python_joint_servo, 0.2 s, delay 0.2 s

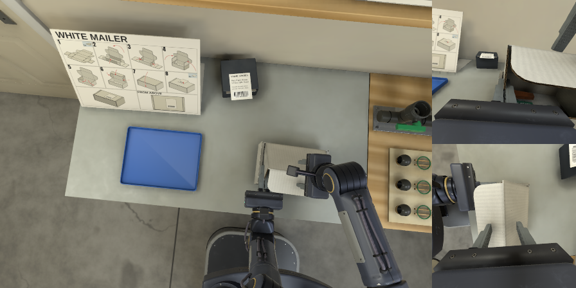R joints -49 35 -35 77 7 72 -74, 501 -27 178, 10 15 -98, 100 1 10, 54. L joints -51 47 -27 132 33 -69 -5, 511 69 93, 99 1 -13, 1 -100 1, 2. Torso joints 413. Base. Camera 427 214 1078, 15 1 -99, 9 -100 0
right.servo_j([-0.859, 0.613, -0.603, 1.343, 0.114, 1.252, -1.288])
right.gripper.move(0.054)
left.servo_j([-0.897, 0.828, -0.467, 2.304, 0.569, -1.205, -0.090])
left.gripper.move(0.002)
torso.move(0.413)
base.move(0.000, 0.000, 0.000)

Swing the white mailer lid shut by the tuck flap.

right.servo_j([-0.750, 0.730, -0.564, 1.223, 0.169, 1.349, -1.325])
left.servo_j([-0.901, 0.820, -0.467, 2.302, 0.582, -1.192, -0.100])
left.gripper.move(0.000)
